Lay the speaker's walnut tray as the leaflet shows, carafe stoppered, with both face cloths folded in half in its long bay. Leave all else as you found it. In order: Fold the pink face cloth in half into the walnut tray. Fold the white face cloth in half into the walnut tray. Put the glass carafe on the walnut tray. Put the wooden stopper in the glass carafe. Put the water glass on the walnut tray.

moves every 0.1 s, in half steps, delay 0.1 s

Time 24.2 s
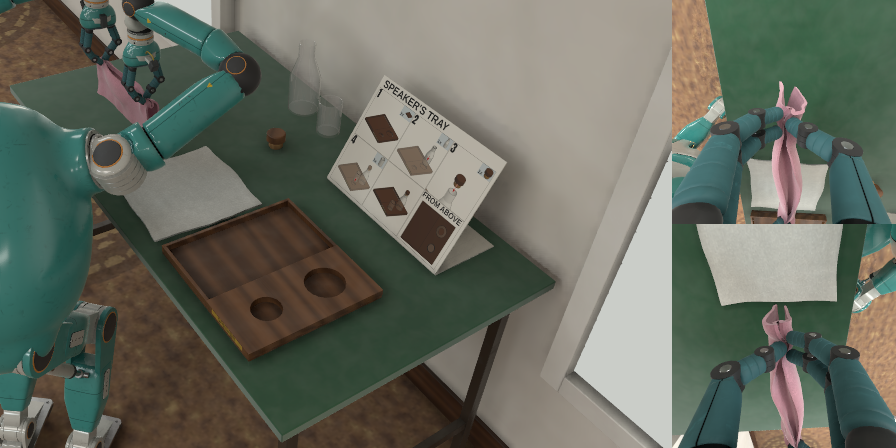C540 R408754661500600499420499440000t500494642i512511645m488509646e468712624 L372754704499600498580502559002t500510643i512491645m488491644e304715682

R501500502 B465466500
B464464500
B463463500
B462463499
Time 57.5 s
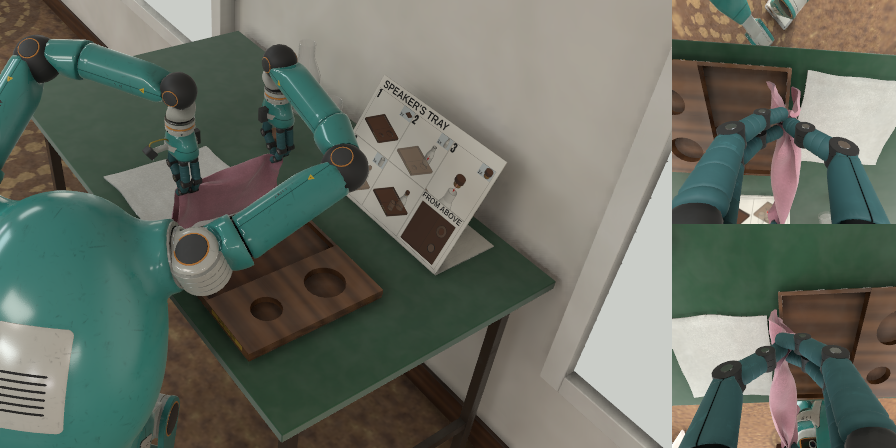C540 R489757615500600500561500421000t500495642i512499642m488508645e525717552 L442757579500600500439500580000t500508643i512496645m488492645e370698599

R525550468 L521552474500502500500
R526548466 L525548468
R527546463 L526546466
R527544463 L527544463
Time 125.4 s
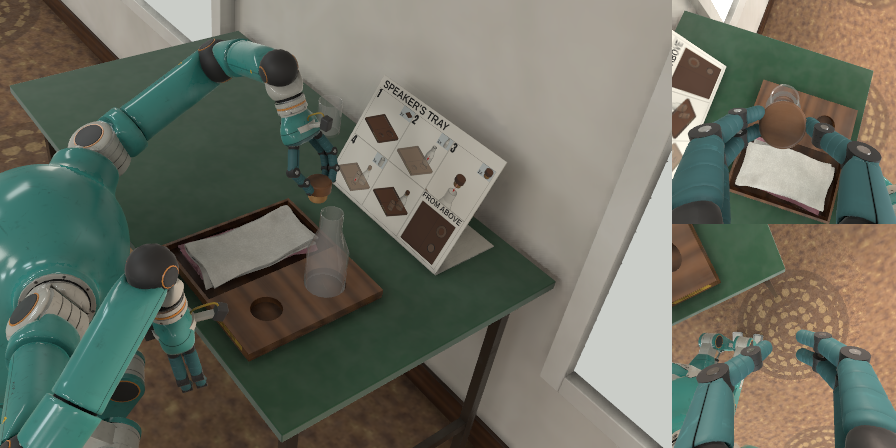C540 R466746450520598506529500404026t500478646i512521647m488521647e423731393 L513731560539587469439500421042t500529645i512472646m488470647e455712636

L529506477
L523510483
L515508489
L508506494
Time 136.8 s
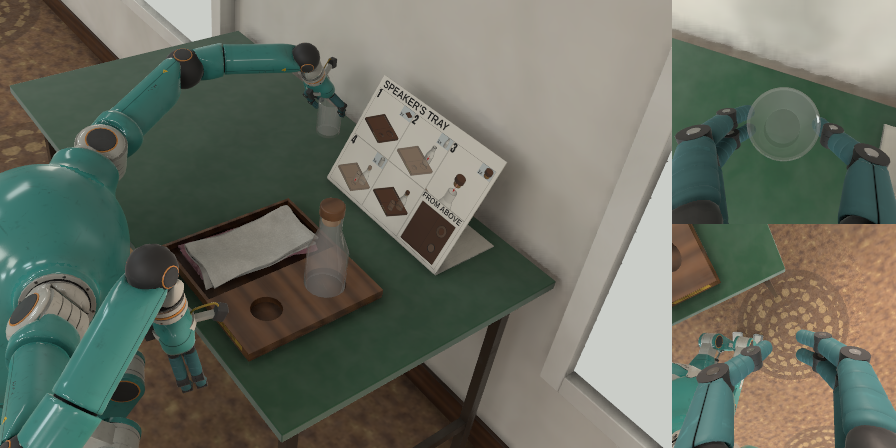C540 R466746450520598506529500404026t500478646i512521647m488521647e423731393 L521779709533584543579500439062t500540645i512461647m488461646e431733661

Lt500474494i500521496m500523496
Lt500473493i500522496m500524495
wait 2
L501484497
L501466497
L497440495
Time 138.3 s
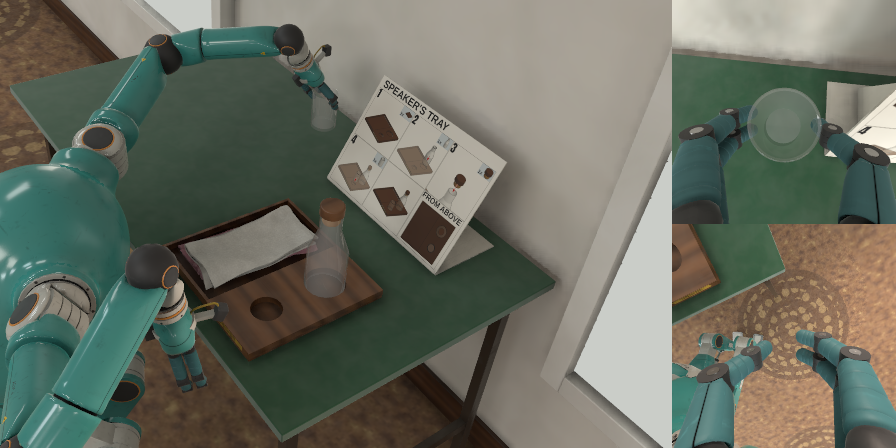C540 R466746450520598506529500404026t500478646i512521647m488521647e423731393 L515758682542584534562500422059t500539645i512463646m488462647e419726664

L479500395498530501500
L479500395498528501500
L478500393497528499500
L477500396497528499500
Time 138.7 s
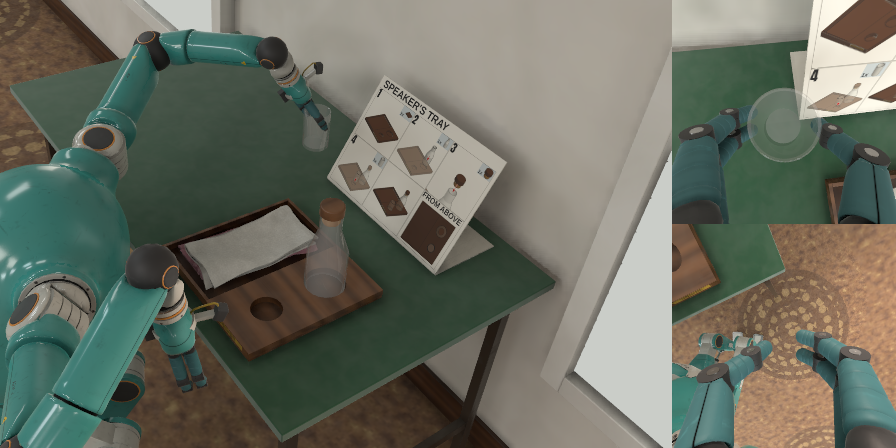C540 R466746450520598506529500404026t500478646i512521647m488521647e423731393 L511758659549584524544500410059t500539645i512463646m488462647e413725665

L477500396498528501500
L477500396498528501500
L479500395498528501500e507492497
L480500397498528501500e514486493
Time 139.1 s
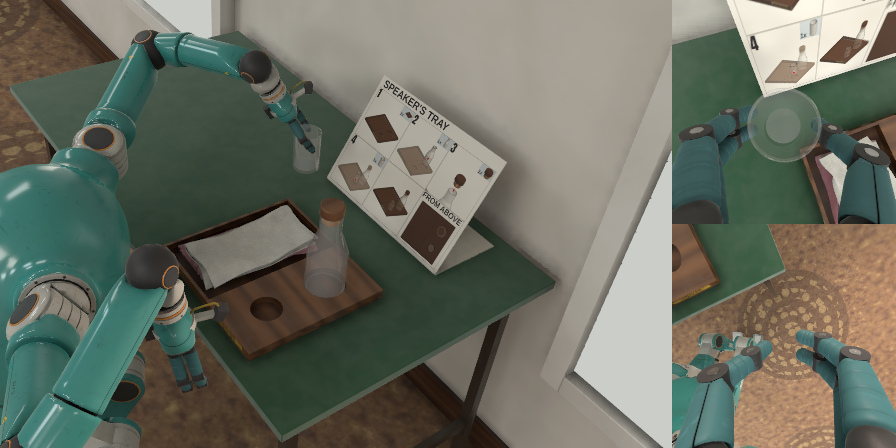C540 R466746450520598506529500404026t500478646i512521647m488521647e423731393 L505758635553584513524500403059t500539645i512463646m488462647e412725666

L477498396498528501500e523494493
L477500396500528500500e530496493
L480502397500528500500e537494489
L482498396498528501500e543488484
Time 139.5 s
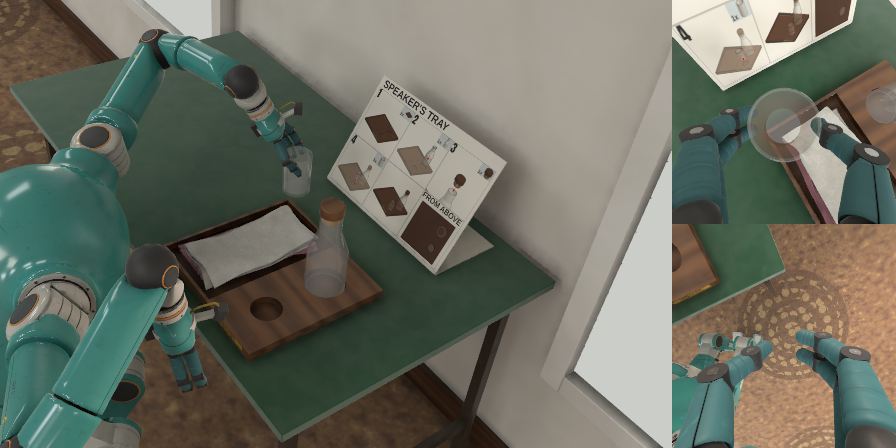C540 R466746450520598506529500404026t500478646i512521647m488521647e423731393 L501758612555584502503500400059t500539645i512463646m488462647e417723664

L479500395498528501500
L480500397500526500500
L482500396500526500500
L483500395498528501500
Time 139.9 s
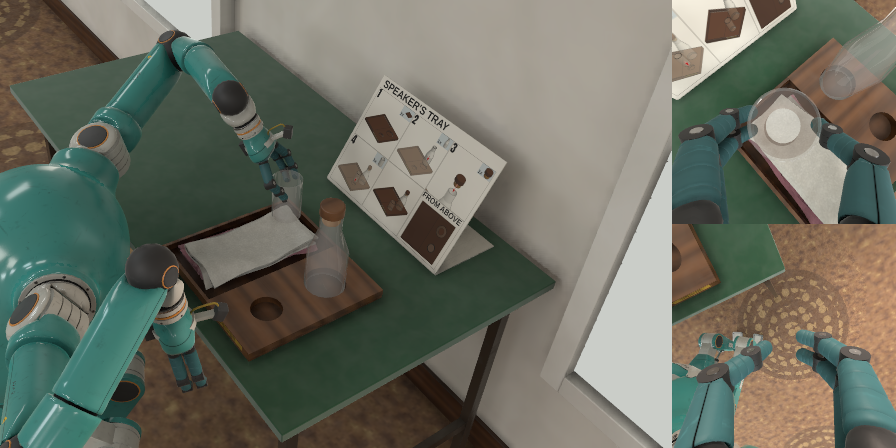C540 R466746450520598506529500404026t500478646i512521647m488521647e423731393 L496759589554584491482500402059t500539645i512463646m488462647e428721660

L483498395498528501500
L486500396500526500500e569484450
L491500396500526500500e568484443
L494500394498526501500e568490439
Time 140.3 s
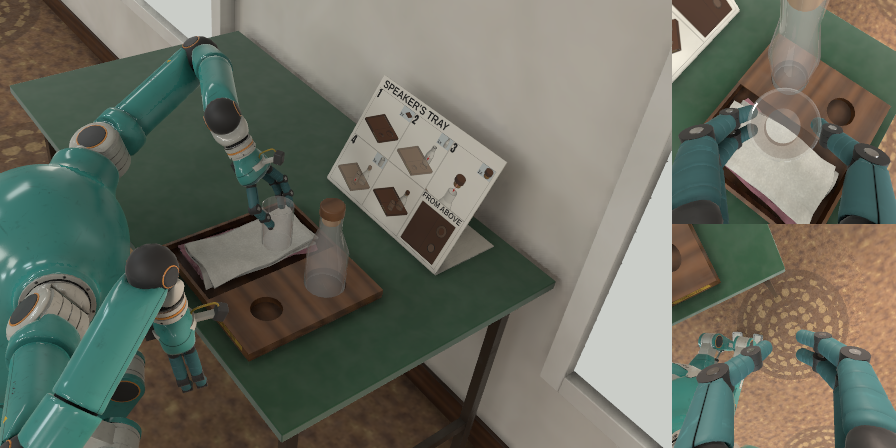C540 R466746450520598506529500404026t500478646i512521647m488521647e423731393 L493759565551584480463500407059t500539645i512463646m488462647e443718650

L497502395498526501500e566492433
L499504401499524498500
L501508409499522498500
L501520428500518500500
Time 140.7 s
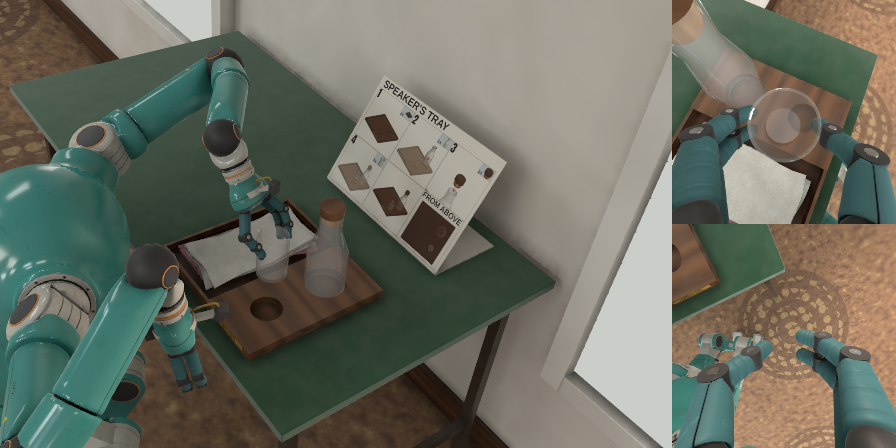C540 R466746450520598506529500404026t500478646i512521647m488521647e423731393 L492760542546584470446500416059t500539645i512463646m488462647e458716635

L500530449500512500500
L499536470497508499500
L499536485
L500528496e505508496
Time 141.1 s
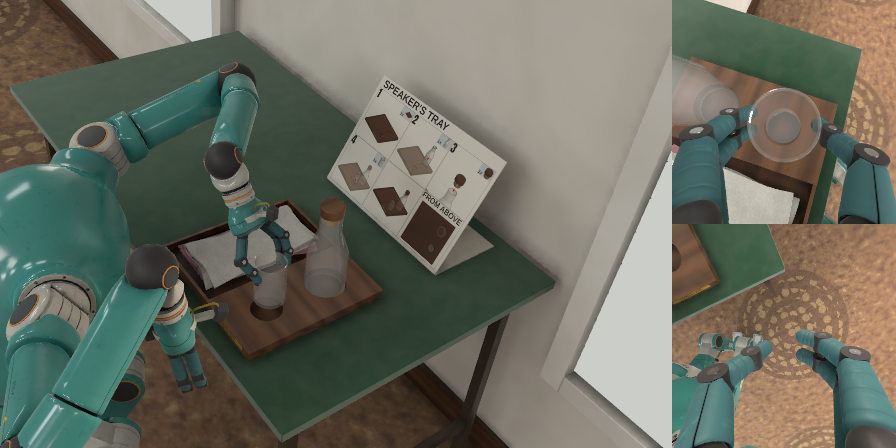C540 R466746450520598506529500404026t500478646i512521647m488521647e423731393 L492767532543584466439499421059t500539645i512463646m488463647e465720626

L500518500
hold
hold
hold
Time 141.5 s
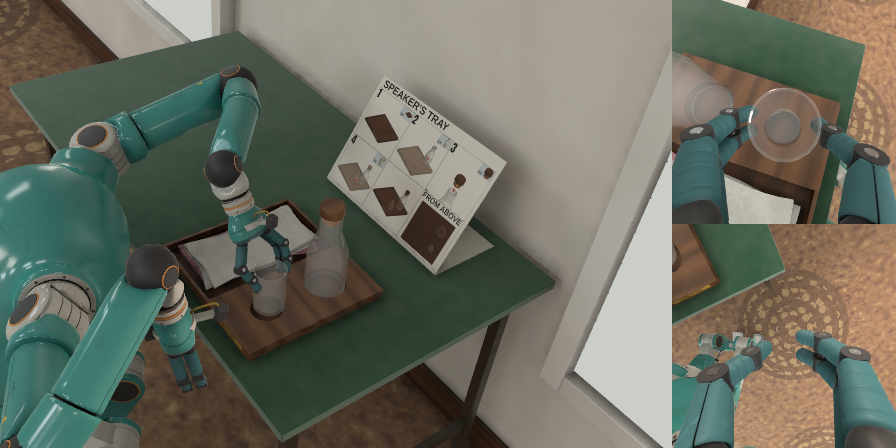C540 R466746450520598506529500404026t500478646i512521647m488521647e422731393 L492770532543584466439499421059t500539645i512463646m488463647e466721626

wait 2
L498502501
L496504502
L495506503
L495508503
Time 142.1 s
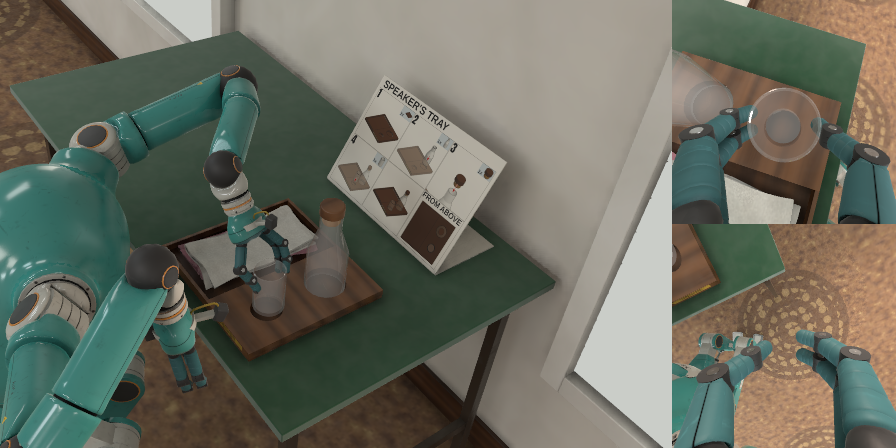C540 R466746450520598506529500404026t500478646i512521647m488521647e422731393 L492771532543584466439499421059t500539645i512463646m488462647e466721626

L496508502
L498508501
L498510501
L499510498
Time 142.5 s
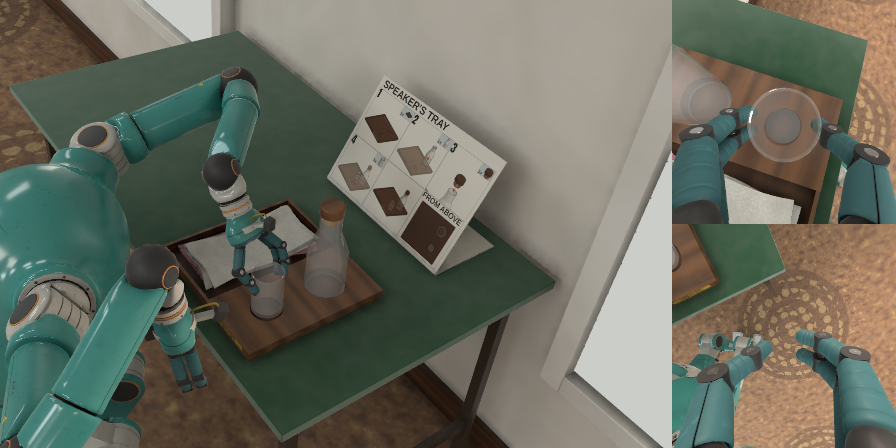C540 R466746450520598506529500404026t500478646i512521647m488521647e422731393 L491773532543584466439499421059t500539645i512463646m488463647e466722627

L500510500
L500510500
L500508500503500501500
L499506498
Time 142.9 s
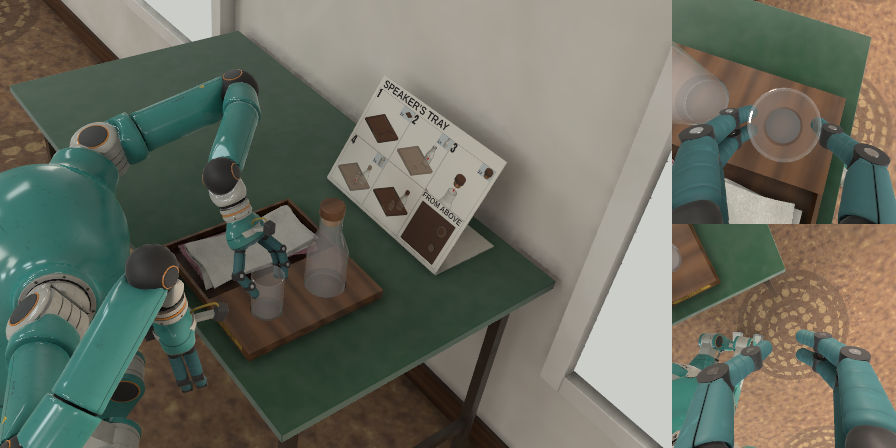C540 R466746450520598506529500404026t500478646i512521647m488521647e422731393 L491775532543584466439499421059t500539645i512463646m488463647e467724626

L501506497503500501500
L501506497504500503500
L501506497504500503500
L501508497
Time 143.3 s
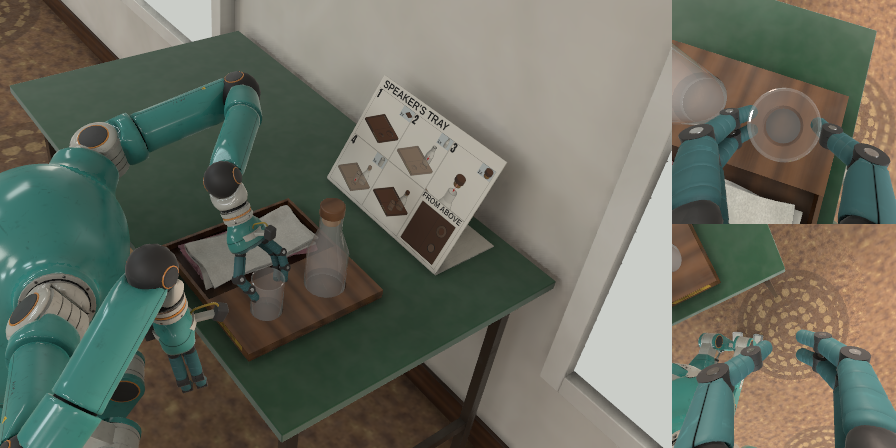C540 R466746450520598506529500404026t500478646i512521647m488521647e422731393 L491777532542585468439501421059t500539645i512463646m488463647e468724625

L500510500
L498512501
L500512500
L500500500
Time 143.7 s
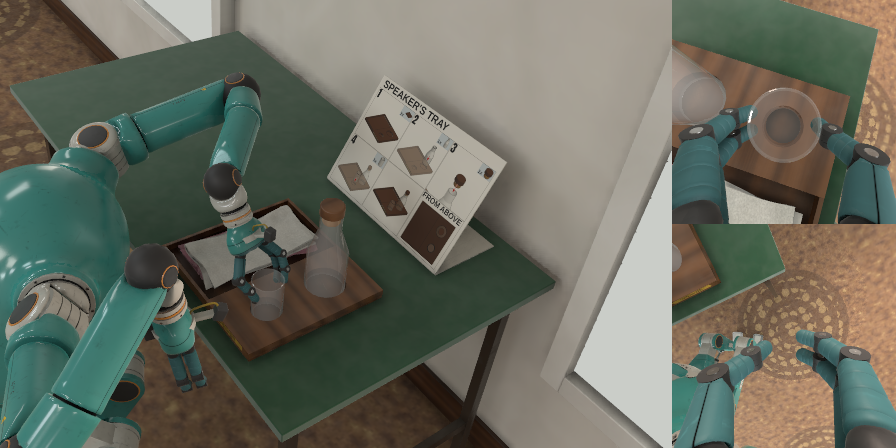C540 R466746450520598506529500404026t500478646i512521647m488521647e422731393 L491777532542585468439501421059t500539645i512463646m488462646e468725624

hold
hold
L500500500
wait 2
Lt500485497i500512498m500513498
Lt500499500i500501500m500501500
Lt500501500i500499500m500499500
Lt500502500i500497500m500497500
Lt500503500i500497500m500497500
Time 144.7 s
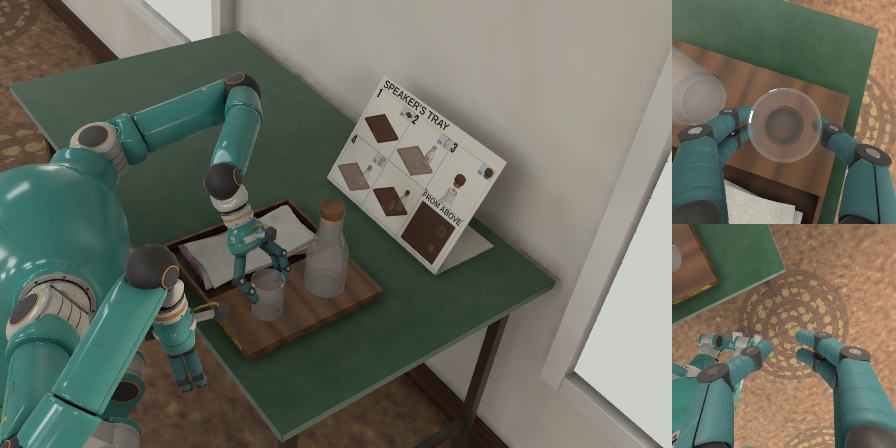C540 R466746450520598506529500404026t500478646i512521647m488521647e422731393 L491777532542585469439501421063t500541645i512462646m488461647e468725624

L500502500t500506500i500493500m500493500
Lt500509500i500490500m500491500
Lt500507500i500492500m500493500
hold
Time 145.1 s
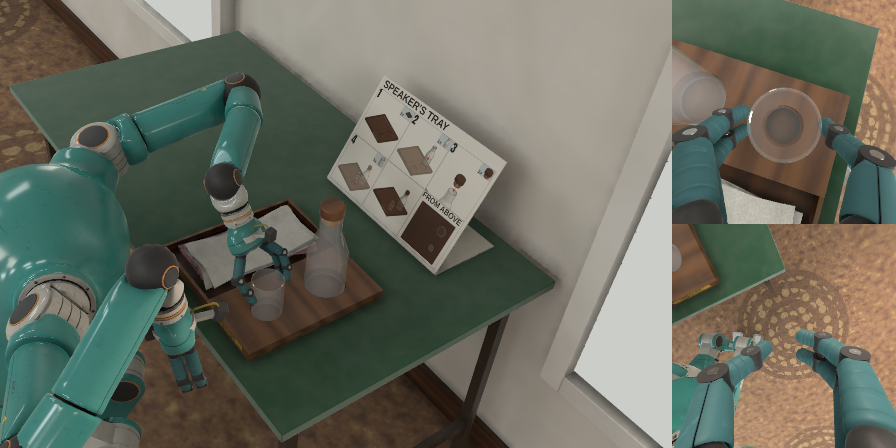C540 R466746450520598506529500404026t500478646i512521647m488521647e422731393 L491778532542585469439501421078t500548645i512454647m488453647e468725624

Lt500501500
L498494501
L495484503
L488468508
L482448513
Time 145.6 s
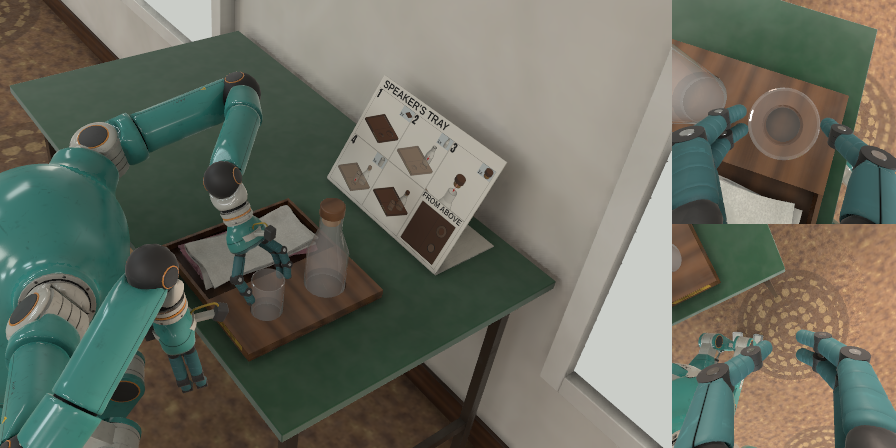C540 R466746450520598506529500404026t500478646i512521647m488521647e422731393 L491776532541585469439501421082t500550645i512451646m488451647e468724625

L476436516
L473432513
L473436508e477456507
L475442503e481462502
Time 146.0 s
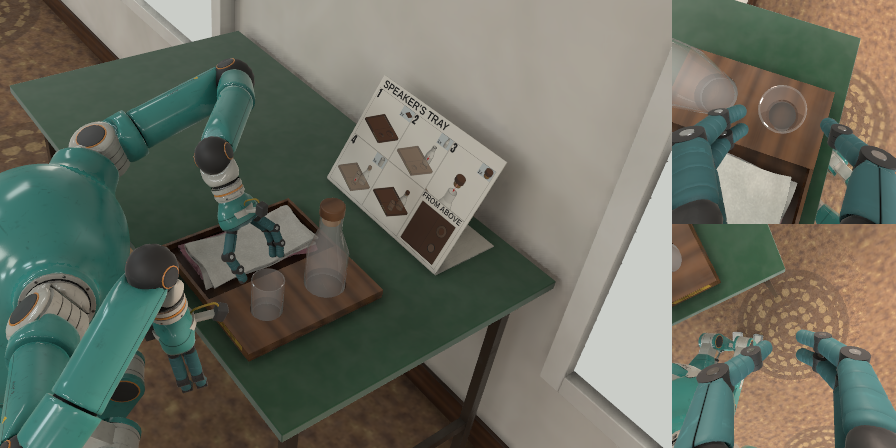C540 R466746450520598506529500404026t500478646i512521647m488521647e422731393 L486763535542585469439501421082t500550645i512451646m488451647e463717627

L479450501e487472500
L484462499
L488472497
L490480498
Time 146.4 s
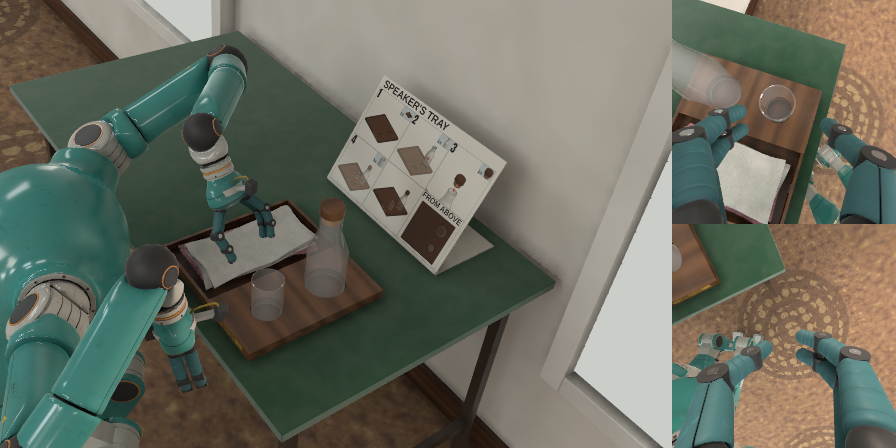C540 R466746450520598506529500404026t500478646i512521647m488521647e422731393 L481752535542585469439501421082t500550645i512451646m488451647e460710628

L495488498
hold
L500500500
hold
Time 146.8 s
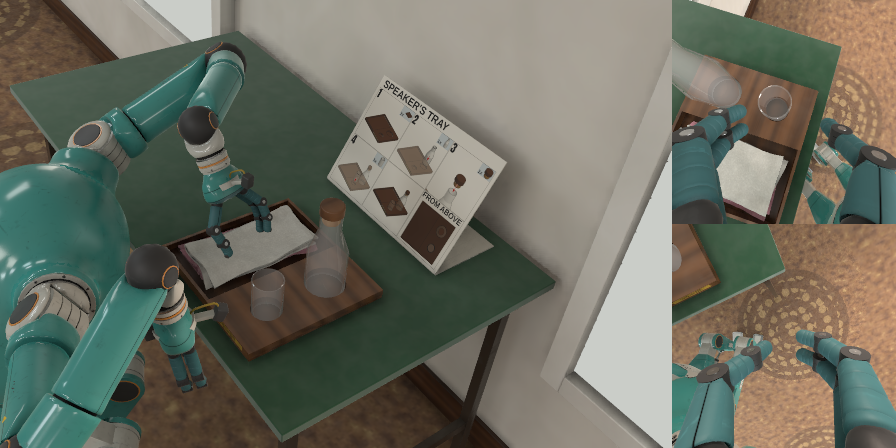C540 R466746450520598506529500404026t500478646i512521647m488521647e422731393 L479749535542585469439501421082t500550645i512451646m488451647e460708627

hold
hold
hold
hold
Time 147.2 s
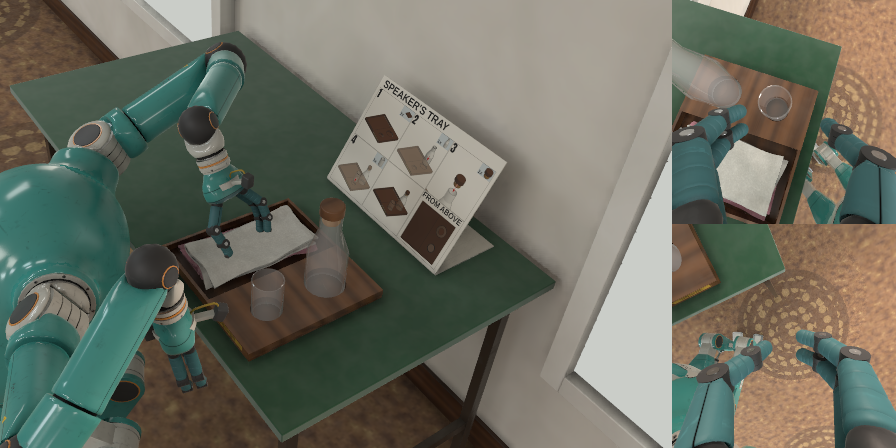C540 R466746450520598506529500404026t500478646i512521647m488521647e422731393 L479749535542585469439501421082t500550645i512451646m488451647e460708627

hold
hold
hold
hold
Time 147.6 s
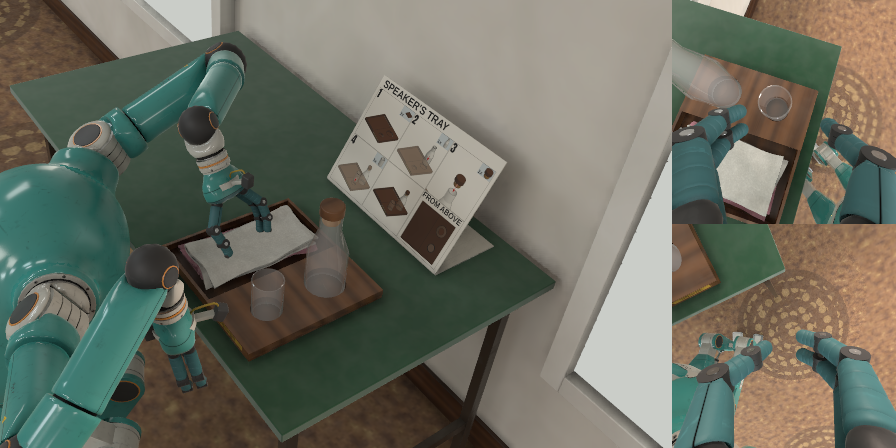C540 R466746450520598506529500404026t500478646i512521647m488521647e422731393 L479749535542585469439501421082t500550645i512451646m488451647e460708627

done
